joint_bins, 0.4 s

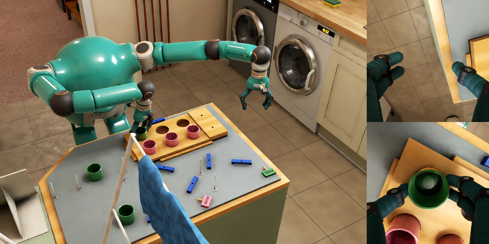R joints 131 28 -81 89 113 -92 -32, 401 73 66, -19 -11 -98, -51 86 0, 48, tips 0 -33 145, 12 32 147, -12 33 146. L joints 105 84 -50 57 -93 109 -110, 565 527 152, 1 -1 -100, -33 -94 1, 70, tips 0 44 145, 12 -43 146, -12 -43 146. Torso joints 340. Base. Camera 1627 -313 1120, -71 34 -62, 45 89 -2

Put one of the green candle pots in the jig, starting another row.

128 128 128 128 128 128 128 132 128 111 130 128 144 130 128 144 130 128 128 128 128 128 128 128 142 128 128 128 128 128 128 128 128 128 128 128 128 128
